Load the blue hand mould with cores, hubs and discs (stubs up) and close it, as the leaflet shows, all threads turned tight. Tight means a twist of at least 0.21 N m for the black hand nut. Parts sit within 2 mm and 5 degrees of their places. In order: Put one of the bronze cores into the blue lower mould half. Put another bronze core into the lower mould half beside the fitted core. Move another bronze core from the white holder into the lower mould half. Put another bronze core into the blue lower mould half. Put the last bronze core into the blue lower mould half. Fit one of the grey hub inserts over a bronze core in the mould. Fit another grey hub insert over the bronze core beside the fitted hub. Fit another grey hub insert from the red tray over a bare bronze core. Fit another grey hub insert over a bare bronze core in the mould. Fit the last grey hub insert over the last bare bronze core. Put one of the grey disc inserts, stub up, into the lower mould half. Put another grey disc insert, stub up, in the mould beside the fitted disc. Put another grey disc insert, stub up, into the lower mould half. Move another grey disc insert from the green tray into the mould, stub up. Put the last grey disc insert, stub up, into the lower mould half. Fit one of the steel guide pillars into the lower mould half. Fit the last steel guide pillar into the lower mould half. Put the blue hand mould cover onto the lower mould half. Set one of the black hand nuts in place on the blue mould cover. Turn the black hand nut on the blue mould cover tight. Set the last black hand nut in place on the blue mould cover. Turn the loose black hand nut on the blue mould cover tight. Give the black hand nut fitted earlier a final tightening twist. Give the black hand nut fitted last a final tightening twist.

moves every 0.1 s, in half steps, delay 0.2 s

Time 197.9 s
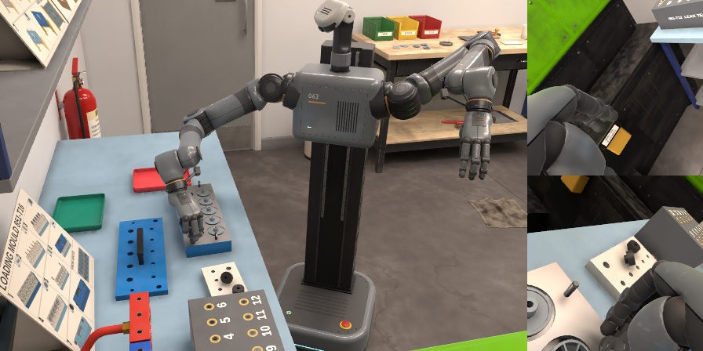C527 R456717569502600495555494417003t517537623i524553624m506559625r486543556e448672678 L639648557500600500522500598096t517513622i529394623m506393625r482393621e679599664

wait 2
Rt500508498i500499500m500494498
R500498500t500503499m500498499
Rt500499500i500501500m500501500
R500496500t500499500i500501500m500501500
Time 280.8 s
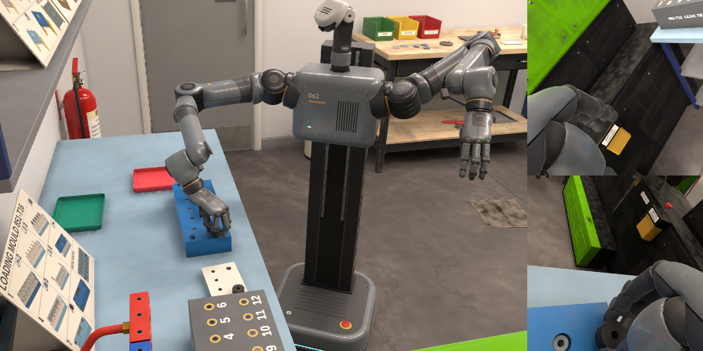C527 R472714573499600501584501446024t516526623i525567625m506566625r487540561e442643668 L639648557500600500521500598096t517513622i529394623m506393625r482393621e679599664

R500500500498570499500
R499500502498568499500r500501498
R500500500498570499500t501511498i499492498m500495498
R500500500500574500500t502512498i499491498m500494498r500501499
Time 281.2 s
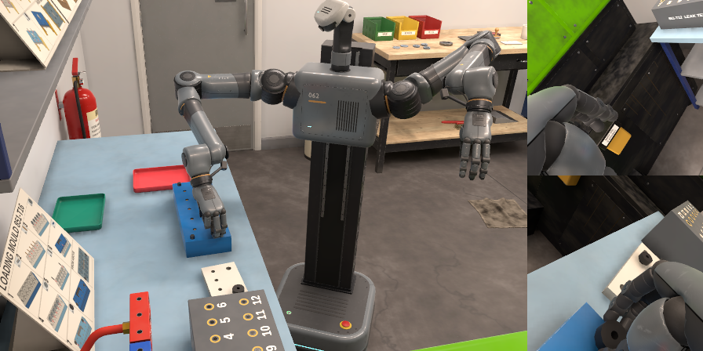C527 R472714573500600501540501408024t516526623i525567625m506566625r487541558e441637677 L639648557500600500522500598096t517513622i529394623m506393625r482393621e679599664

R502500501500586500500t502512497
R500500500498596499500t504512497i499492498r500501500
R500500500498600499500t505513497
R498500499500600500500
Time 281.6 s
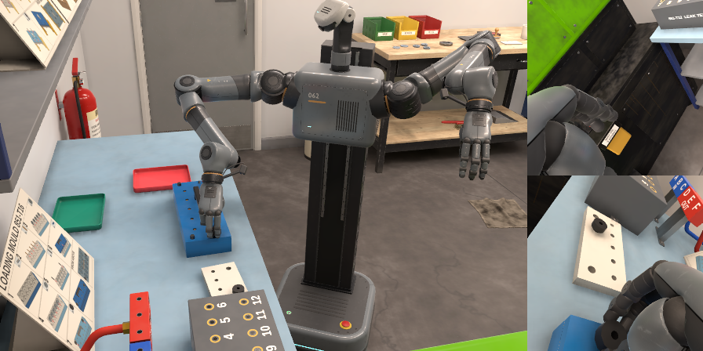C527 R472714573500600501483501401024t514526623i525567625m506566625r486542557e441643678 L639648557500600500522500598096t517513622i529394623m506393625r482393621e679599664

R500500500500496500500
hold
hold
hold
